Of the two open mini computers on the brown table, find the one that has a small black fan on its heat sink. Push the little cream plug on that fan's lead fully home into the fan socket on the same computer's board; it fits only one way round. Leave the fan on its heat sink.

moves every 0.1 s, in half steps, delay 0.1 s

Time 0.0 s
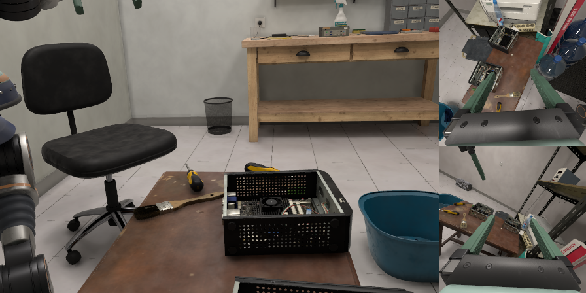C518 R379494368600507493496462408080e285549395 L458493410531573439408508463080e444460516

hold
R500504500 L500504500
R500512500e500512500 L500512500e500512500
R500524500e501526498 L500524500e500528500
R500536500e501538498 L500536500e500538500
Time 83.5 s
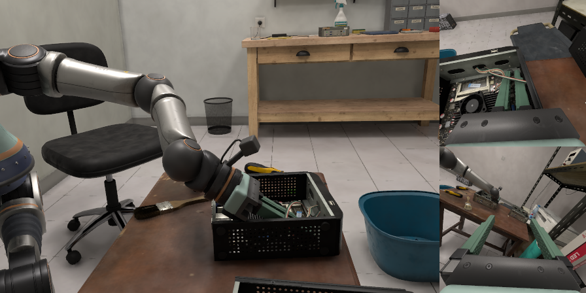C518 R379535369600507493496462408080e285590395 L535584385584553488487498401008e465537458

hold
hold
L504512501505504482500
L504512501505502482500
hold
L505510503504502480500
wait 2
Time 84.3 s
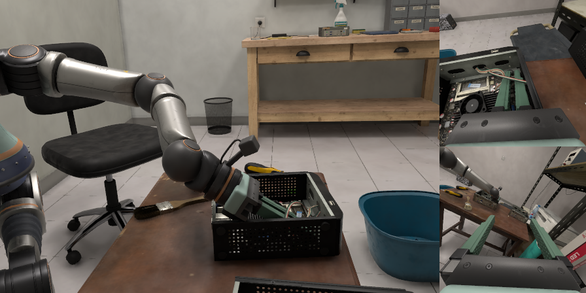C518 R379535369600507493496462408080e285590395 L535583385584553488487498401008e465536458

L507512502504502480500
L507512502506502477500
L507512502505502475500
hold
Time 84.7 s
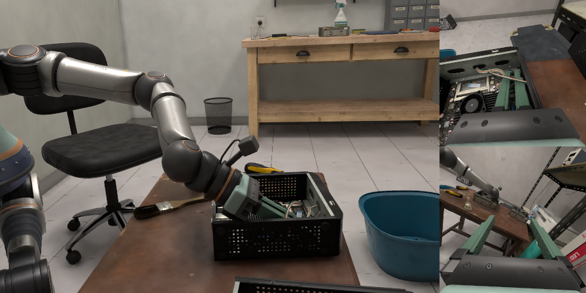C518 R379535369600507493496462408080e285590395 L535583384584552487487497401008e465535458

L507512504507500475500
hold
hold
L505510503508500483500
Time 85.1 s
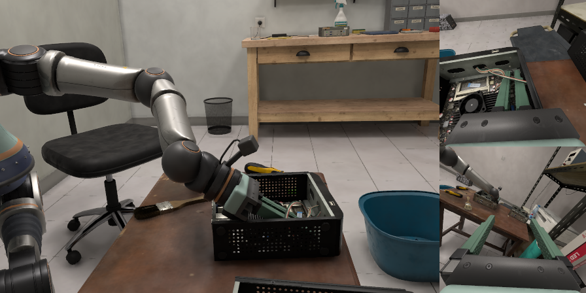C518 R379535369600507493496462408080e285590395 L535583384585552487487496401008e465534458

L502506501507500489500
L501504502508502498500
L500502500509502503500
L498500501512506505500
L498500501514510504500
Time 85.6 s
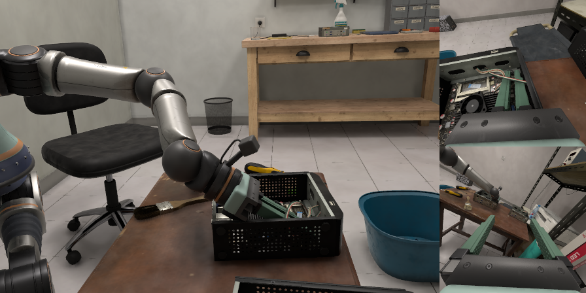C518 R379535369600507493496462408080e285590395 L535583384584553487485500401008e465534458

L498500501514514504500
L498500501514514504500
hold
L500498500502504501500
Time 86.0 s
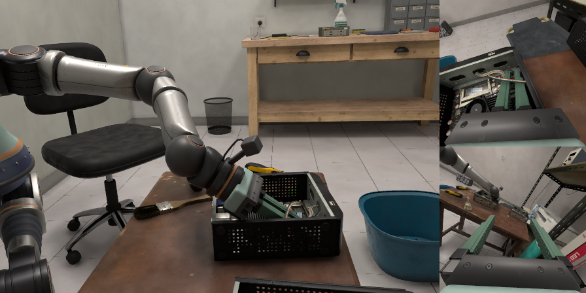C518 R379535368600507493496462408080e285590395 L535584384581556485477508403008e465532459

hold
hold
L498500501496496501500
L498500501489490499500
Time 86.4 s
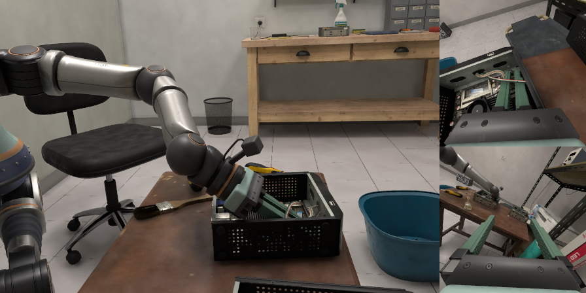C518 R380535368600507493496462408080e285590395 L535584384581556485476509403008e466532459

L498500501485486500500
L498500501485486500500
L498500501490490501500
L498500501496494501500
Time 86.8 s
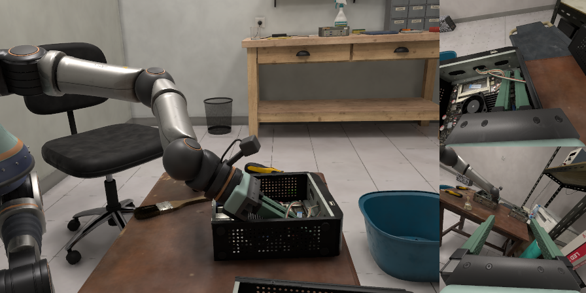C518 R380535368600507493496462408080e285590395 L535583384584554488485500401008e465533458

hold
hold
L498500501505502503500
L498500499511506503500
L498500499513510502500
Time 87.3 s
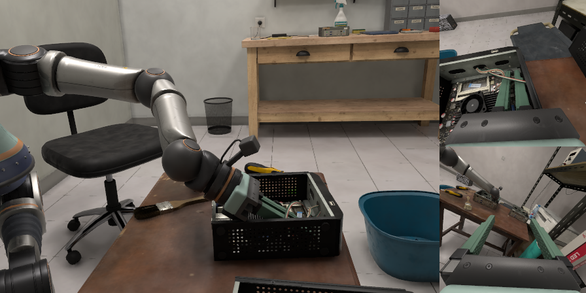C518 R380535369600507493496462408080e285590395 L535583384584554488486500401008e465534457

L498500499513510502500
L498500501509508502500
hold
hold
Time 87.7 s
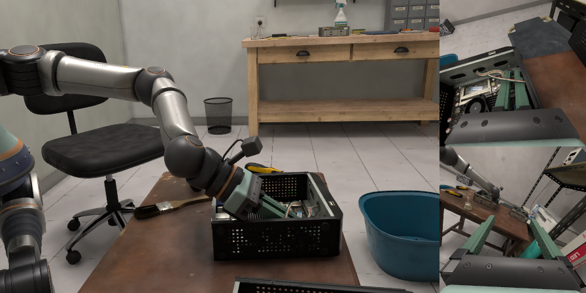C518 R379535368600507493496462408080e285590395 L535584384582556487480507402008e465533458

L498498501496498499500
L498496501491494498500
L498494501489490499500
L498494501489490499500
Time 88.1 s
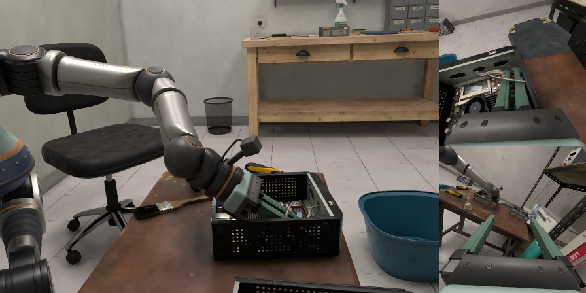C518 R380535368600507493496462408080e285590395 L535584384582555487481505402008e465533458

L498492501496498499500e502492499
L498492501504504501500
L498492501509508502500
L500494500511508501500
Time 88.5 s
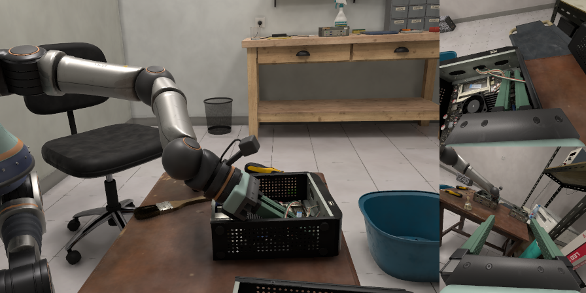C518 R380535368600507493497462408080e285590395 L535583384583555487483502401008e465532458

L500494500504500499500
L500492500494494500500
L498492501489492499500
L498494501489492499500
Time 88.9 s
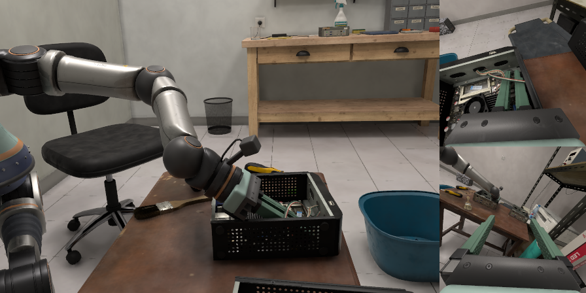C518 R380535368600507493497462408080e285590395 L535583384583555487482504402008e465532458

L498496499498498499500
L498496499506506500500
L498496499511508501500
L498494501511508501500
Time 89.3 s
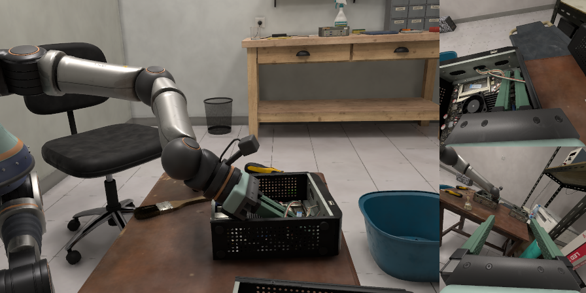C518 R380535368600507493497462408080e285590395 L535583384583554487483503401008e465533458

hold
L501494502504502499500
hold
L498494501
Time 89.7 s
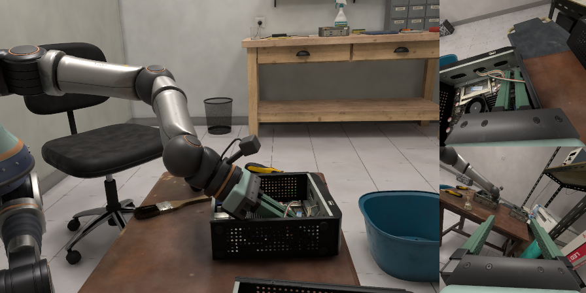C518 R380535368600507493497462408080e285590395 L535583384582556487480507402008e465532458

hold
L498496501
L499500502
hold
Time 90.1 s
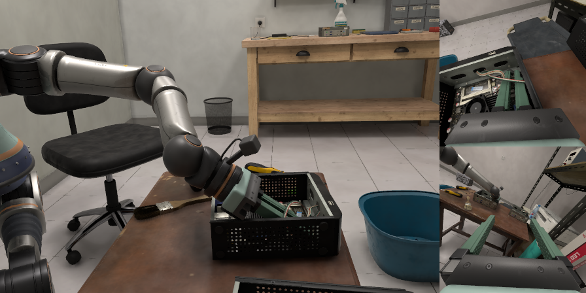C518 R380535368600507493497462408080e285590395 L535583384582556487479507402007e465532458

L498498501
hold
hold
L498500501492492500500
L499502502484486503500
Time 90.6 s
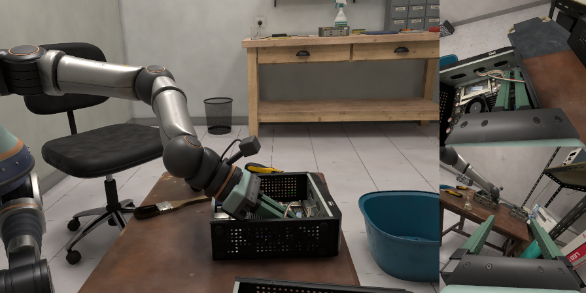C518 R380535368600507493496462408080e285590395 L535583384582555487480507402008e465532458

L498502501487490504500
L498502501495496504509
hold
hold
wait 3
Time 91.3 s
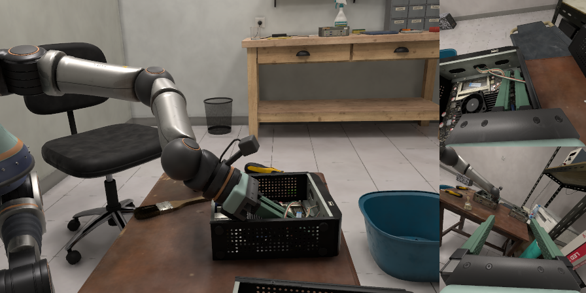C518 R379535369600507493496462408080e285590395 L534584384583555488486500401008e465533457

hold
L498502501
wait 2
L498500501509506502500
L498498499515510502500
L498498499513508502500
L498498501504502501500
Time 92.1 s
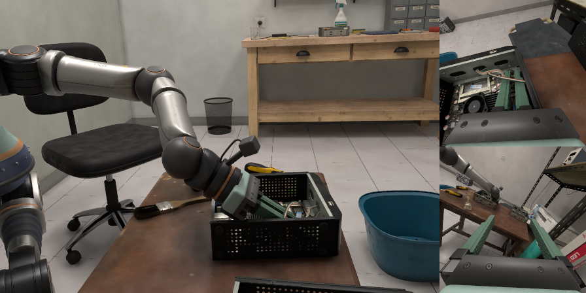C518 R380535369600507493496462408080e285590395 L534584384582556488482506402008e465533458

L498498501494494502500
L498498501486490502500
L498498501488492503500
hold
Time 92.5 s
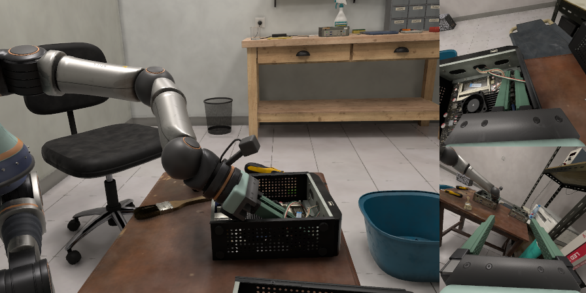C518 R380535368600507493496462408080e285590395 L534584384583555488485501401008e465533457

L498498499506504500500
L498498499515510500500
L498496499513508500500
hold
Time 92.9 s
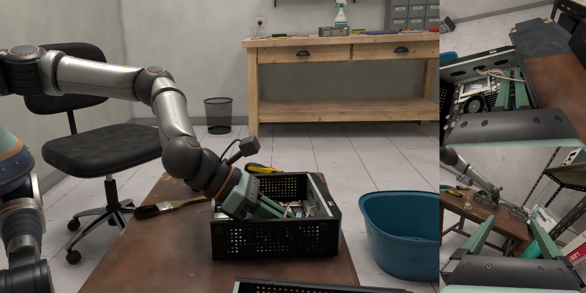C518 R380535369600507493496462408080e285590395 L534584384582556488482506402008e465533458

L498498501494496502500
L498498501486490502500
L498498501488492501500
hold
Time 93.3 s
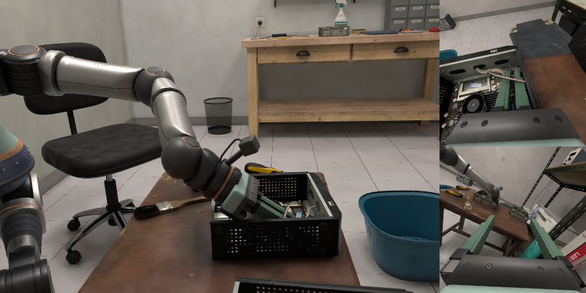C518 R380535368600507493496462408080e285590395 L534584384582555489486501401008e465533458

L498496501507504502500
L498496499515510500500
L498496499512508499500
L498498501506504500500
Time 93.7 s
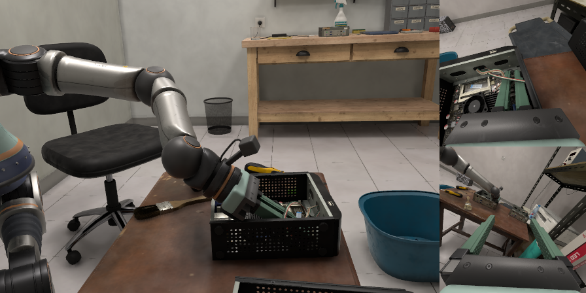C518 R380535369600507493496462408080e285590395 L534584384582556488482506402008e465533458

hold
L498498501
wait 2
L498496501492494502500
L498496501484488503500
